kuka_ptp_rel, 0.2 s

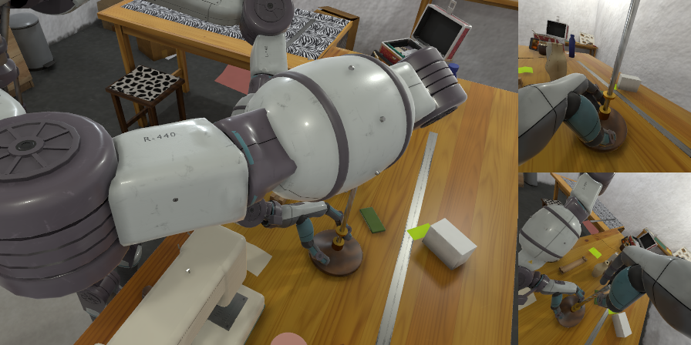R joints 104 30 -95 79 122 -63 -58, 740 -5 1112, 2 0 -100, -13 99 -1, 22, tips 21 37 153, 30 79 155, 6 79 155. L joints 90 12 -130 91 16 -87 -172, 733 -7 818, 68 -25 -69, -48 -86 -16, 64, tips 21 -16 153, 30 -100 155, 6 -101 154. Torso joints 544. Base. Camera 657 -584 1602, -14 70 -70, 97 23 3

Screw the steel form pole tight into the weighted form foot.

R: PTP_REL {A1 -1.40, A2 -5.70, A3 2.01, A4 -9.56, A5 3.44, A6 -15.46, A7 -21.12}
L: PTP_REL {A1 -0.15, A2 -0.04, A3 -0.04, A4 -0.08, A5 -0.01, A6 0.04, A7 0.03}
L: GRIP(63.7)
